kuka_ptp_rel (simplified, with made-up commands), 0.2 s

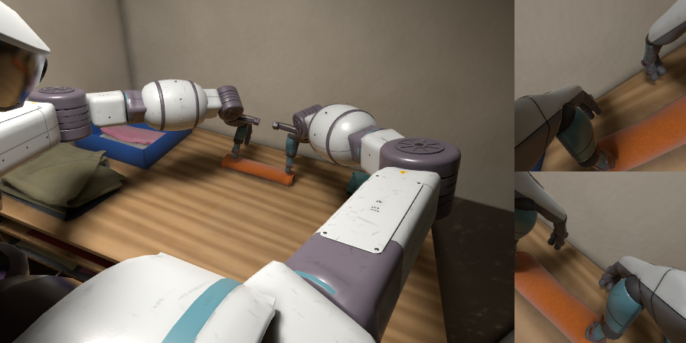R joints 106 24 -106 63 78 -41 37, 954 -72 71, -2 7 -100, 97 22 0, 88, tips 21 4 153, 30 112 155, 6 112 155. L joints 96 26 -85 68 49 -63 54, 946 122 73, 0 4 -100, -100 -8 0, 87, tips 21 -4 153, 30 -112 155, 6 -112 154. Torso joints 516. Base. Camera 19 -249 683, 77 24 -58, 36 -93 9

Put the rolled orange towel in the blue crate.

R: PTP_REL {A1 0.13, A2 2.67, A3 -0.05, A4 4.49, A5 -2.71, A6 1.79, A7 1.90}
L: PTP_REL {A1 0.07, A2 0.43, A3 -0.90, A4 3.25, A5 -3.91, A6 -3.44, A7 5.48}
L: GRIP(88.1)
